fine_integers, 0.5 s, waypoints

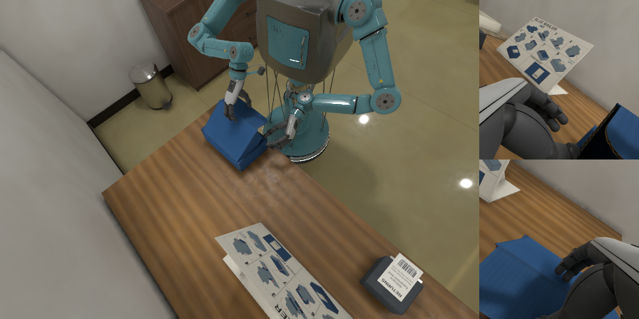R 474 29 176, -7 22 -97, 99 -11 -10, 66, tips 16 6 125, 21 88 126, 4 87 126. L 482 164 101, 77 -56 -30, -60 -80 -6, 29, tips 15 -25 125, 21 -69 126, 4 -69 125. Base. Camera 886 517 960, -27 -40 -88, -64 75 -14
47438,2920,17616,-21899,-19394,-1405,6590,1563,638,12464,2093,8752,12559,378,8703,12572,48192,16428,10139,21597,-7709,16206,2889,1545,-2491,12461,2086,-6879,12584,410,-6882,12549,0,0,0

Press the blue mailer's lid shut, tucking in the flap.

47419,2923,17516,-21891,-19362,-1372,6581,1511,600,12491,2093,8751,12589,398,8710,12540,52892,17598,10387,21170,-8821,15446,2878,1547,-2504,12461,2082,-6875,12586,406,-6948,12568,1,1,0
